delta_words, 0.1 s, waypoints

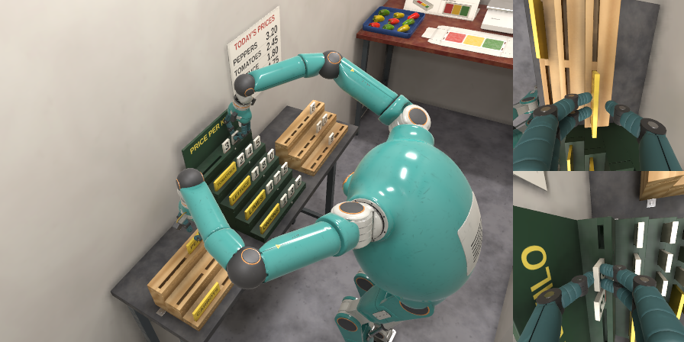R -145 957 1218, -24 96 17, 81 29 -51, 4, tips 0 -12 145, 12 9 146, -12 9 146. L -264 1015 823, -13 99 8, -83 -16 53, 18, tips 0 18 145, 12 -17 146, -12 -17 147. Base. Camera 1191, -5 68 73, 100 7 0

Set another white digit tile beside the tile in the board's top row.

R away 1 tipaway 0 open 5t500497500i500504500m500503500 L down 1 near 1 tipaway 0 open 1t500500500i500499500m500501500 B499500500
